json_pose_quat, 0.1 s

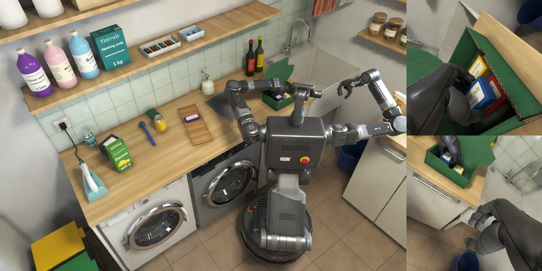R 413 -343 203, 0 0 -100, 81 58 0, 25, tips 15 27 125, 24 67 125, 6 67 125, -10 40 66, -22 39 60. L 584 33 54, 28 24 -93, -65 76 0, 47, tips 14 -14 124, 21 -76 126, 5 -76 125, -12 -77 122, -27 -73 109. Base. Camera -1115 263 1401, 69 13 -72, 12 -99 -8
{"right": {"position": [0.413, -0.343, 0.203], "rotation": [0.001, 0.458, 0.889, 0.002], "gripper": 0.025, "thumb": [0.015, 0.027, 0.125], "index": [0.024, 0.067, 0.125], "middle": [0.006, 0.067, 0.125], "ring": [-0.010, 0.040, 0.066], "little": [-0.022, 0.039, 0.060]}, "left": {"position": [0.584, 0.033, 0.054], "rotation": [0.179, -0.339, 0.921, 0.067], "gripper": 0.047, "thumb": [0.014, -0.014, 0.124], "index": [0.021, -0.076, 0.126], "middle": [0.005, -0.076, 0.125], "ring": [-0.012, -0.077, 0.122], "little": [-0.027, -0.073, 0.109]}, "base": [0.000, 0.000, 0.000]}

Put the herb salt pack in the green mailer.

{"left": {"position": [0.583, 0.032, 0.041], "rotation": [0.180, -0.339, 0.921, 0.066], "gripper": 0.032, "thumb": [0.015, -0.030, 0.122], "index": [0.021, -0.068, 0.124], "middle": [0.005, -0.071, 0.124], "ring": [-0.012, -0.074, 0.122]}}
